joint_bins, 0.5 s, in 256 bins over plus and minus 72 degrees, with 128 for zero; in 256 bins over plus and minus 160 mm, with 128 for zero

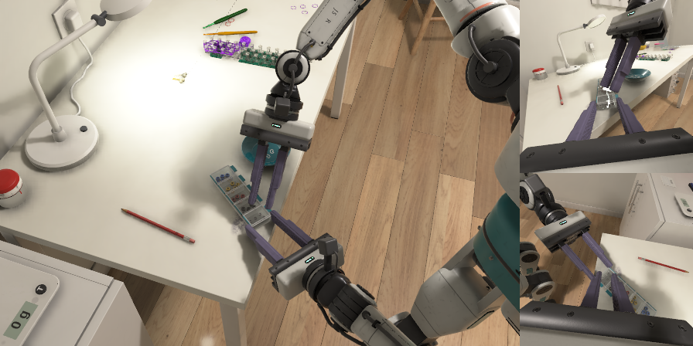R joints 30 109 -69 116 -38 24 -78, 361 -405 794, 46 43 -78, 71 -70 3, 23. L joints 57 -14 -107 60 96 5 150, 373 -372 758, 14 -95 -29, -99 -14 0, 48. Torso joints 292. Camera 609 98 1578, -27 -56 -78, -90 44 0

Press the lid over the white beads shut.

110 100 188 111 56 201 136 157 128 128 128 128 129 128 127 80 128
